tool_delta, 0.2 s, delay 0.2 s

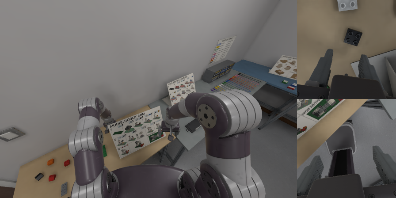R 124 605 302, 0 100 0, 100 0 1, 94. L -316 816 447, 0 100 0, 99 0 -11, 50. Base. Camera 873, 0 69 72, 100 0 0

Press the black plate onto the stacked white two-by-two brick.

R500500500 L528510525500501515500 B500500500
